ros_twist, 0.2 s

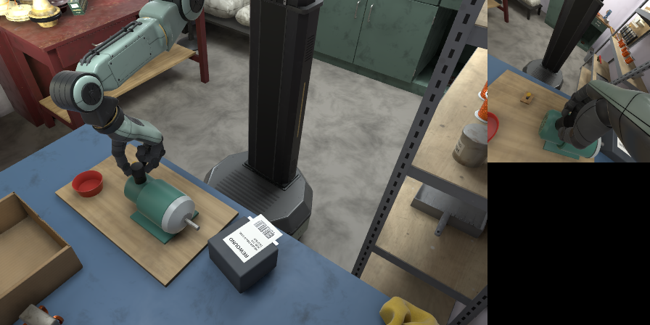R 675 165 152, 20 -2 -98, -97 15 -20, 24, tips 20 34 148, 32 75 150, 8 77 149, -14 51 68. Base. Camera 976 765 771, -54 -47 -70, -66 75 0

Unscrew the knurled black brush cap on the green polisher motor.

twist: {linear: {x: -0.002, y: 0.000, z: 0.001}, angular: {x: 0.01, y: 0.00, z: 0.28}}
gripper: {position: 0.009}
thumb: {thumb_x: -0.008, thumb_y: -0.003, thumb_z: -0.001}
index: {index_x: 0.000, index_y: 0.000, index_z: 0.000}
middle: {middle_x: 0.000, middle_y: 0.000, middle_z: 0.000}
ring: {ring_x: 0.000, ring_y: 0.007, ring_z: -0.009}
cmd_vel: {linear: {x: 0.000, y: 0.000}, angular: {z: 0.00}}
